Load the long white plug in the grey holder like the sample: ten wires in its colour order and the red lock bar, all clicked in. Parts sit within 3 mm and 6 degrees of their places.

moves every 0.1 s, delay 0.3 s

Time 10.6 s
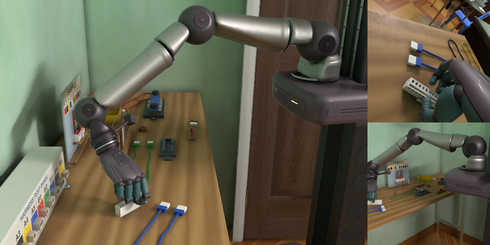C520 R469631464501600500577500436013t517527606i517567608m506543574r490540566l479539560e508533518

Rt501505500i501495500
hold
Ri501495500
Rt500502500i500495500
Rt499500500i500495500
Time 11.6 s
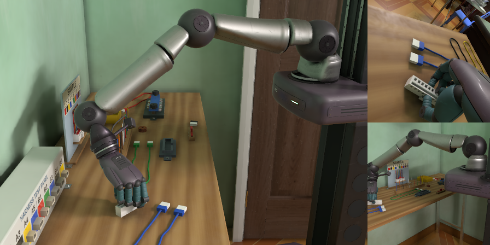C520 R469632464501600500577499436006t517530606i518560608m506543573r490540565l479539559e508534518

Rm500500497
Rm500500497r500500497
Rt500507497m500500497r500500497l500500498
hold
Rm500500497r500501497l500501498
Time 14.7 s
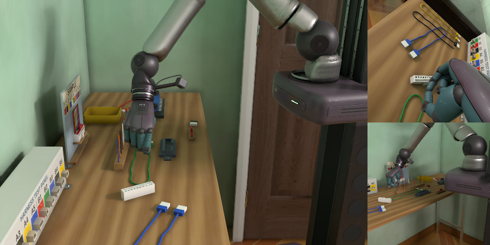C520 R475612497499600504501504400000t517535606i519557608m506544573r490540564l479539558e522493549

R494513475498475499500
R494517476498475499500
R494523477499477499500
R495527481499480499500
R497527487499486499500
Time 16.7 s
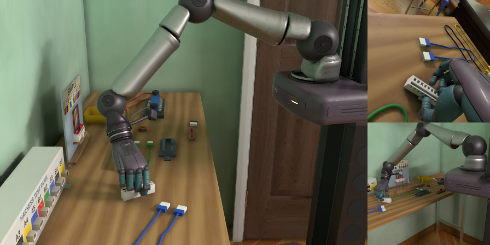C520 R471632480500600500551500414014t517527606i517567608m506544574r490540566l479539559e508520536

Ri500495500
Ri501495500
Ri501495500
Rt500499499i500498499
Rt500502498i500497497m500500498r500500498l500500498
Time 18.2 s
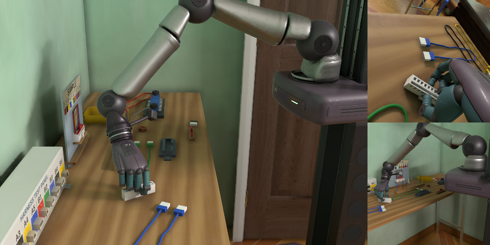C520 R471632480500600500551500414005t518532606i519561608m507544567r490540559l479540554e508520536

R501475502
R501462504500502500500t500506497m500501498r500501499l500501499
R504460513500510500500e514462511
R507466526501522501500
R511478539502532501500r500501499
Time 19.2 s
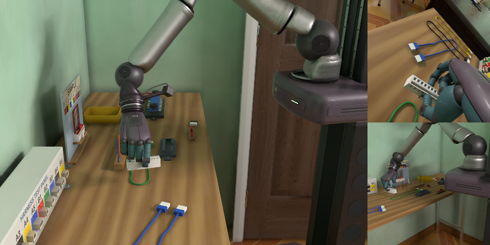C520 R474617497499600503506503400006t518532606i519561608m507545562r490542556l478542551e518498549

R513500552504543500500
R513500552504543500500
R513499552503543499500
R513499552503543499500
R513499552503542499500
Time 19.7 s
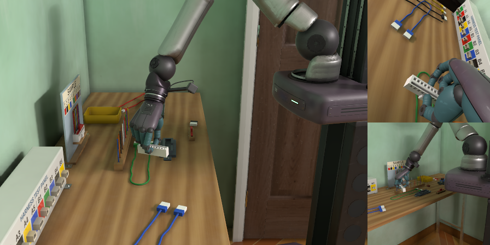C520 R479617518502600507448507415006t518532606i519561608m507545562r490542556l478542551e529490564

R512500552503542498500e525502540
R512500551503542498500e524504537
R512501550503542498500
R511505546503538498500
R510513539502533498500
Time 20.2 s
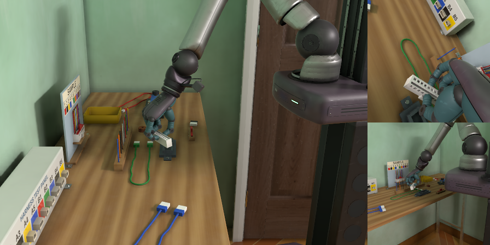C520 R484617539509599508409511459006t518532606i519561608m507545562r490542556l478542551e539489580

R507519529502525498500
R505522518501515499500
R503518509501508500500
R502511504
hold
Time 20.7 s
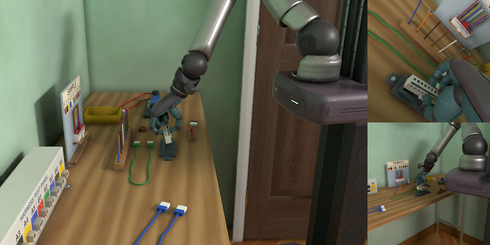C520 R487623552514599506401514496006t518532606i519561608m507545562r490542556l478542551e542495589

hold
hold
hold
Rt501506497i500491495
R501500499
hold
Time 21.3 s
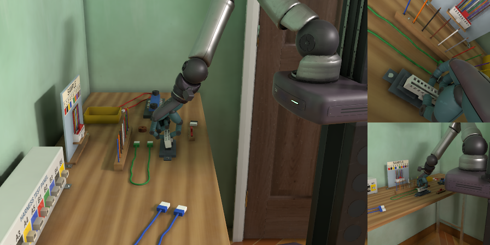C520 R487625552514599506401514498006t518532606i519561608m507545562r490542556l478542551e541498591

hold
R501499499
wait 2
R501500500500499500500e502502504
R501501501499497500500
R501501502499495501500
R501501502499494501500
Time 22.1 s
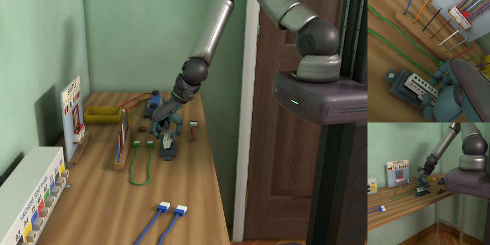C520 R487625552514599506401514498006t519532606i518561608m507545562r490542556l478542551e541498592

R501502501499495501500
R501504501
R501504500500498501500
R500503499500499502500
R500502498499499504500
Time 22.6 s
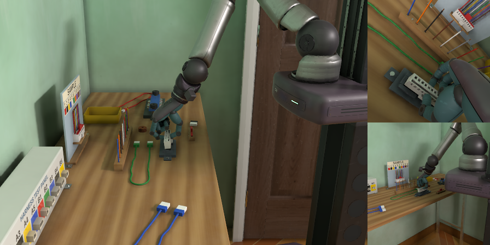C520 R487626553513599506401513492006t519532606i518561608m507545562r490542556l478542551e542500594

R502503499497500507500
R503503500496500510500
R504503500496500511500
R503504500496500509500
R502504500
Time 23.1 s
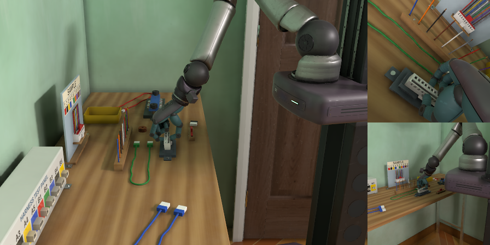C520 R487628553508600504401508490006t519532606i518561608m507545562r490542556l478542551e545506601

R501504500
hold
hold
hold
R501500499t499504498i501493496
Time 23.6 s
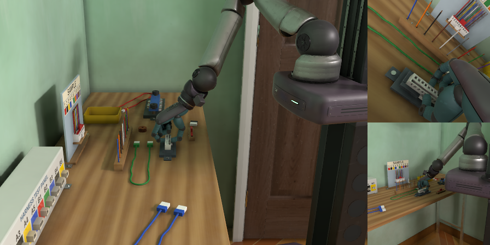C520 R487630553499600500400499490006t519532606i518561608m507545562r490542556l478542551e550515609

Rt500501499i501498499
Rt500499500i500501500
Rt500496501i499503500
Rt500494501i499505500
Rt499494501i499506499m500499505r500500503l500499501
Rt499495501i500504500m500499506r500499504l501498505
Rt498496500i500501500m500501507r500500505l500499504
Rm500500506r500499504l500499503
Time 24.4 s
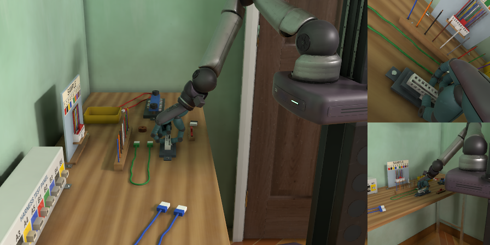C520 R487630552499600500400499490011t519528606i517565608m507545563r490542556l478542551e550515609

Rt499501500m500500505r499500503l500500502
Rm500499504
Rt501503500r500500502l500500502
R501498500r500500502
R501491500l500500502
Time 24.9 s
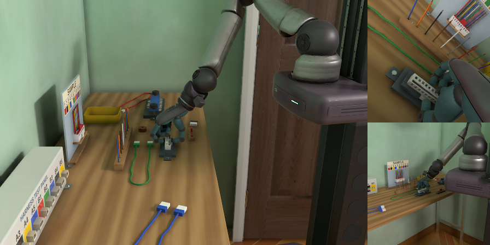C520 R487630552499600500400499490016t517524607i517567608m507544572r490541562l478540556e550515609

R501480500r500499501
R501465500r500499501l501500501e510462487
R499453500e514448479
R491446502500498500500r500499501e515437468
R479447505500496500500l500499501e509435456
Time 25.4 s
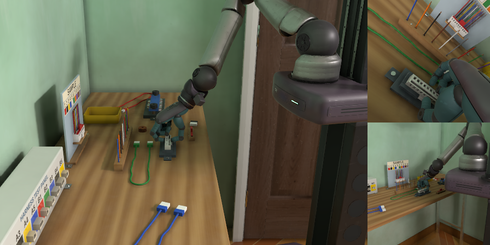C520 R487625553499600500400499490013t518527607i517567608m507543574r490541565l478540559e551509607

R461461509500493500500e493449451
R445477513500491499500e475467448
R434490516500489499500
R430496517500488500500
R434505516500488501500
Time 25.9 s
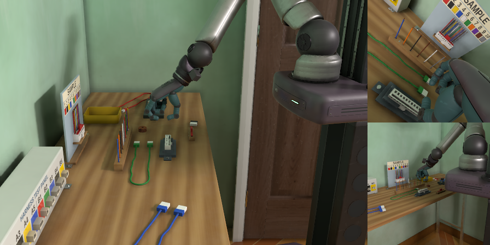C520 R477608555500600500401500484013t518527607i517567608m507543574r490540566l478539560e551488591

R443516514500490501500
R462531510500493500500
R481541506
R494540502
R499532501
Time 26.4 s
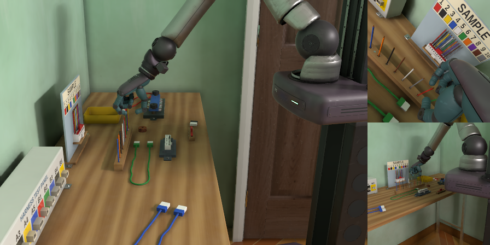C520 R452612561500600500405500470013t518527607i517567608m507543574r490540566l478539560e533491574

R501519500
R501509500
hold
hold
hold
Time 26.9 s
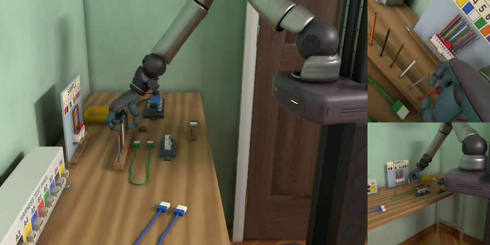C520 R450624562501600500405500468013t518527607i517567608m507543574r490540566l478539560e529502580

hold
hold
R503500501t500505500i501495500
R504501502
Ri501495500
Ri500495500
